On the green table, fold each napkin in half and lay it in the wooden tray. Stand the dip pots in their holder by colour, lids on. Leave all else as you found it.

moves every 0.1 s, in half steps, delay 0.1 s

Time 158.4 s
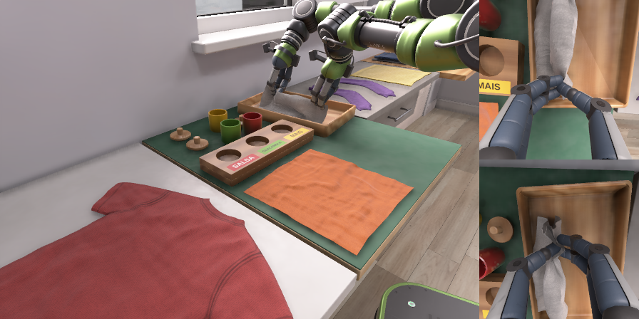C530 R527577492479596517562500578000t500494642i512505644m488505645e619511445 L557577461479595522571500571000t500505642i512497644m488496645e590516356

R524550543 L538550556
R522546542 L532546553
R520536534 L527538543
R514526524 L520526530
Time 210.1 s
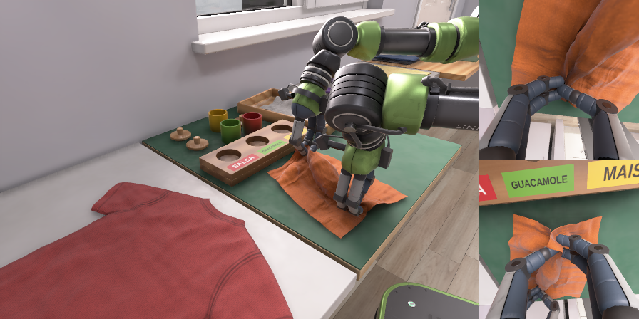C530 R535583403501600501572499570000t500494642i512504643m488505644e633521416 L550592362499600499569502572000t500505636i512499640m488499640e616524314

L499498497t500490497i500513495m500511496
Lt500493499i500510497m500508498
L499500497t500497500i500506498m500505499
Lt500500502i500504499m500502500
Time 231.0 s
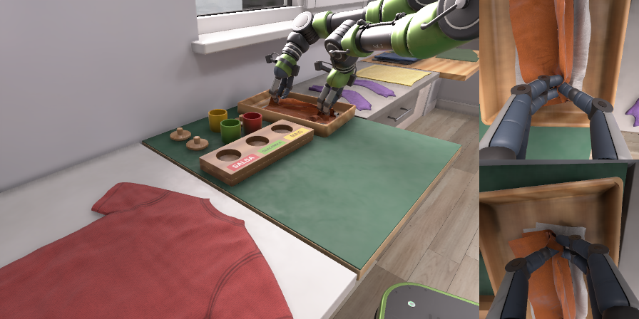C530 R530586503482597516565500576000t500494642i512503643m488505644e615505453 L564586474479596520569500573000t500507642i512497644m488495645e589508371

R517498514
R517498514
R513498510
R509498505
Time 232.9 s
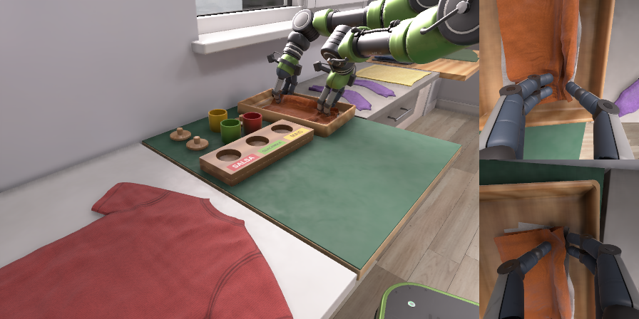C530 R534586507490596525565487575024t500479645i512520646m488520647e615506452 L567586475488595529568486572019t500519645i512483647m488483647e588509368

R509466496 L517466507
R509448492509500492500 L513448501511498492500
R509432489500500500500 L511434492500500500500
R508428486493500505500 L510430487494500506500
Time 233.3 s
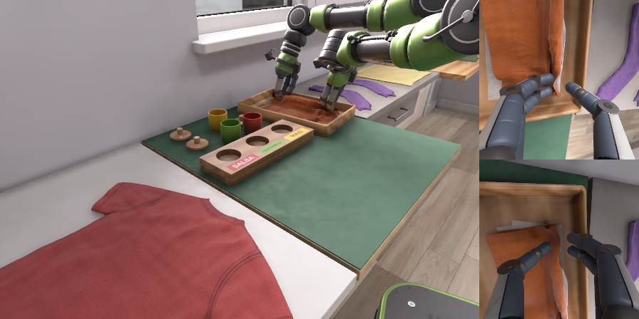C530 R536581507501592538562469572023t500479645i512520646m488520647e615508448 L570580478499591542566469569019t500519645i512483647m488483647e588511364

R507438488 L507438488492500507500
R506454490493500505500 L504454489
R504472493 L502472492
hold
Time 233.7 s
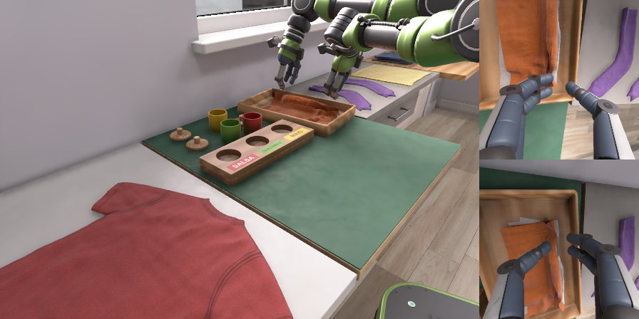C530 R537572505498594535563474573023t500479645i512520646m488520647e618510446 L571571476496592539566473570019t500519645i512483647m488483647e590513361

L502494497499500502500
hold
hold
hold
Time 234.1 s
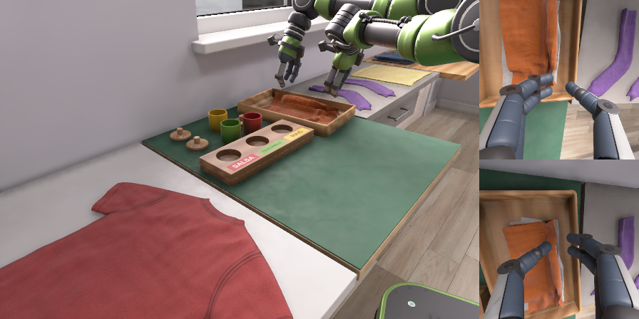C530 R537571505498594534563475573023t500479645i512520646m488520647e618510446 L571571476496592538567474570019t500519645i512483647m488483647e591513361

R504486497507488499500t500495500i500504500m500504500 L493488484500498500500
R506470497514472496500t500487500i500513500m500513500 L483476470498496499500
R514448496526446494500t500479500i500521500m500520500 L463462440499490497500
R521434496536420488500t500482500i500518500m500518500 L447456415497486496500
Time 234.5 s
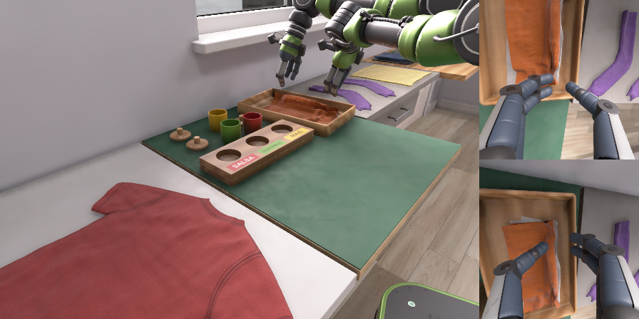C530 R537569505496593538557471577038t500471645i512527647m488527647e619511446 L569569474495592538566474571019t500519645i512483647m488483647e591514359

R526436491545400486500i500512500 L436462393495482497500
R525446489547388483500 L431474383493480496500
R522462481546382480500 L429488377490480497500
R519474474545378477500 L430496376489480496500
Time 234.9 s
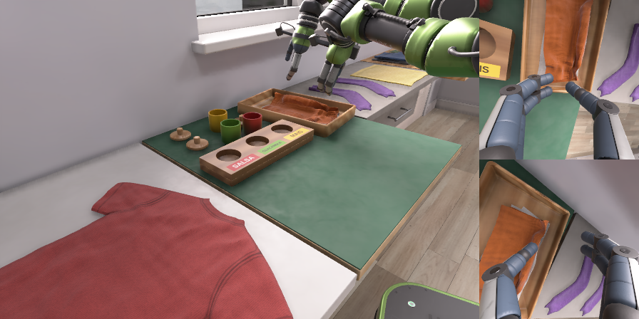C530 R541559505478583552510449586067t500457645i512542647m488541647e624514441 L559563458494593535558475577019t500519645i512483647m488483647e591519349

R516482468543378473500 L432500377486480497500
R514490462542378471500 L433502375486482497500
R515496458538378466500 L434502373483482497500
R517502454535376462500 L433500370481484496500
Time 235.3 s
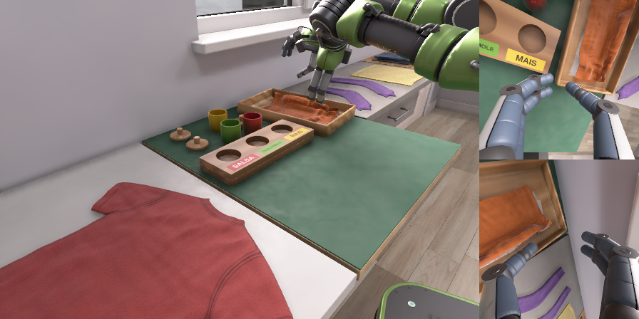C530 R542556500455575548452434558068t500457645i512542647m488542647e629518436 L548563438493596528549479584019t500519645i512483647m488483647e593522338

R518508453531376458500 L432500368481484496500
R521516454527378456500 L428498367480484495500
R522520457523378451500 L426500366480484495500
R523524460522380448500 L423498367481484494500
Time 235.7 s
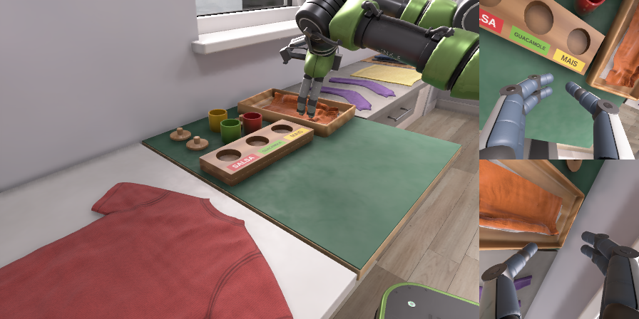C530 R545558493447580527417444502068t500457645i512542647m488542647e632519433 L537564418493598518541486590019t500519645i512483646m488483647e594523331

R522524462520380445500 L422498366481482494500
R520522461522384441500 L422496366482480492500
R516514459521388438500 L421494371483478490500
R515506458523396439500 L425494377483478490500
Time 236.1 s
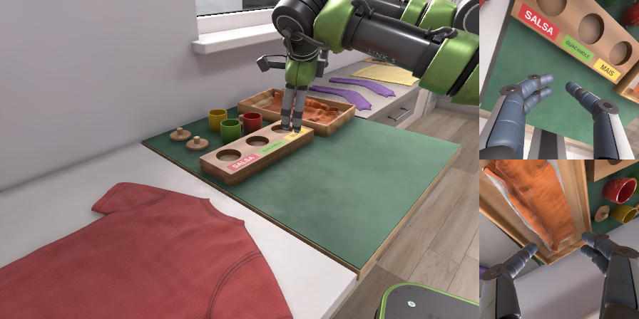C530 R548562486462592507423472443068t500457645i512542647m488542647e631519432 L525563397496600508532494595019t500519645i512483646m488483647e593523328

R511500465519416446500 L439494401486480492500
R509498473516440459500 L454494426490484494500
R506496485509464475500 L473494457
L488496480
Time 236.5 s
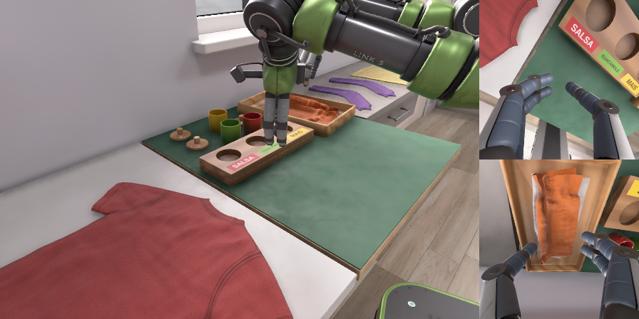C530 R550563481487599505451498413068t500457645i512542647m488542647e628519429 L515563381500600501522499598019t500519645i512483646m488483647e589523327

R504498497 L498498492
hold
hold
hold
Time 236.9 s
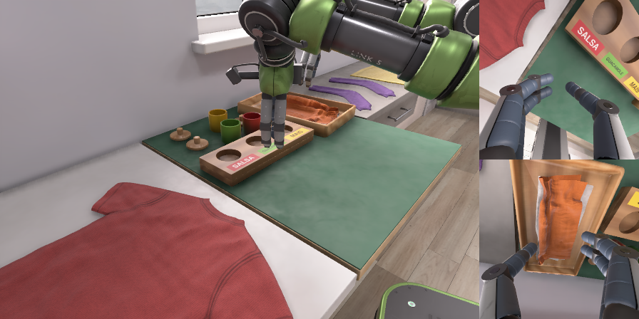C530 R550563481489599505456500410068t500457645i512542647m488542647e628519429 L514562380500600500521500598019t500519645i512483646m488483647e588523327

hold
L502498501
L503498502
R503500499
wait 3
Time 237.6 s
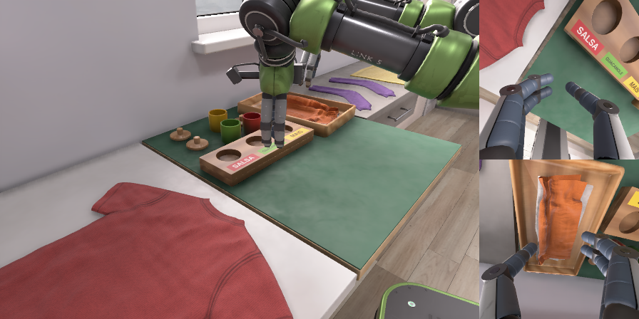C530 R550563481489599505456500410068t500457645i512542647m488542647e628519429 L515562380500600500521500598019t500519645i512483646m488483647e588523327

hold
B502504498
B505511495
B509519491
B512527487
B516535484
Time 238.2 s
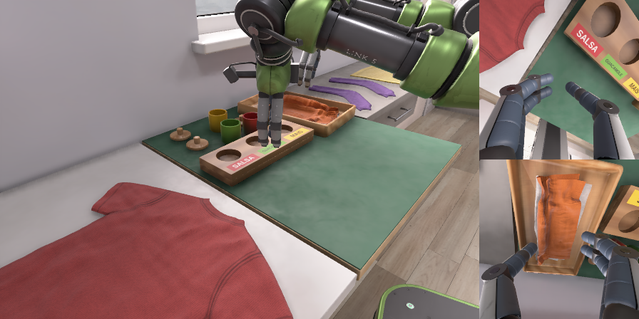C530 R549563480489599505455499411068t500457645i512542647m488542647e625519427 L512562380500600500522500598019t500519645i512483646m488483647e584523325

B519542481
B522547478
B525552475
B527557473
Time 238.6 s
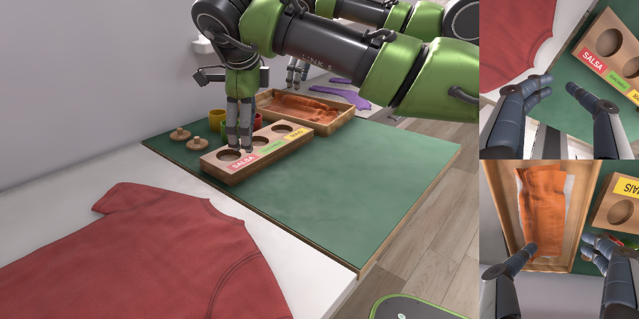C530 R541563474490599506450500413068t500457645i512542647m488542647e614519417 L498562376500600500527500596019t500519645i512483646m488483647e568523318

B529561471
B530564470
L499500497 B532566469
B532567468
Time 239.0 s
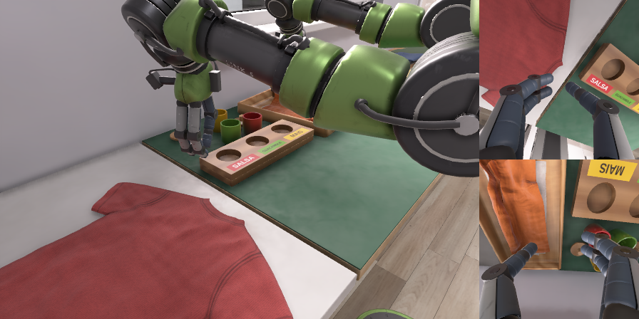C530 R528563467490599507443500418068t500457645i512542647m488542647e597519404 L478562373500600500535500594019t500519645i512483646m488483647e543523309

B532567468
B531566468
B531564469
B530561471
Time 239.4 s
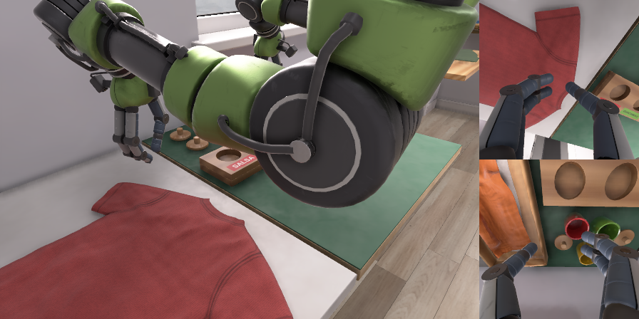C530 R513563459491599508436500423068t500457645i512542647m488542647e576519391 L455563370500600500543500590019t500519645i512483646m488483647e514523302

B528558473
B525553475
B522548477
B519541480
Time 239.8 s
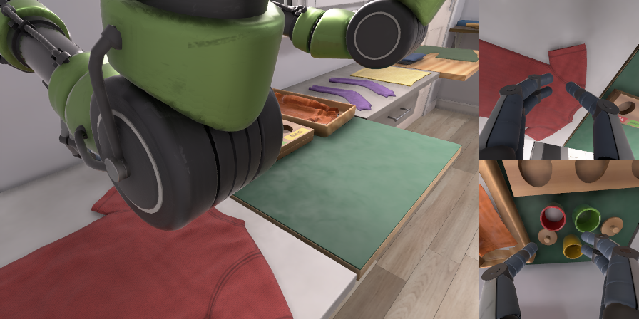C530 R500563455492599508430500429068t500457645i512542647m488542647e557519381 L434563371500600500550500586019t500519645i512483646m488483647e488523297

R506498501 B516535483
B512528487
B509520491
B505512495
